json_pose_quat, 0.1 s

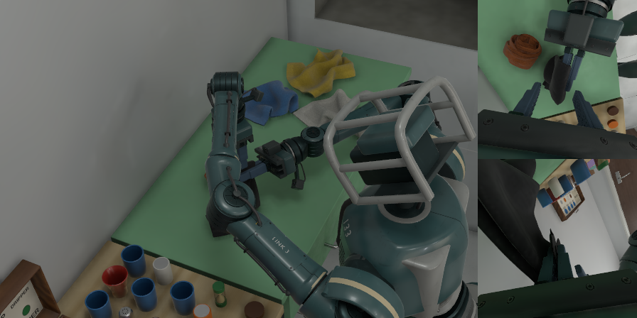R 450 -91 922, 53 85 0, -81 50 31, 4. L 465 -101 975, 0 0 -100, -85 53 0, 56. Base. Camera -222 990 2174, 39 -62 -68, -88 -46 -8
{"right": {"position": [0.450, -0.091, 0.922], "rotation": [0.557, -0.244, 0.663, 0.435], "gripper": 0.004}, "left": {"position": [0.465, -0.101, 0.975], "rotation": [0.000, 0.487, -0.874, -0.001], "gripper": 0.056}, "base": [0.000, 0.000, 0.000]}

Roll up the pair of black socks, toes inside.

{"right": {"gripper": 0.000}, "left": {"position": [0.466, -0.101, 0.980]}}
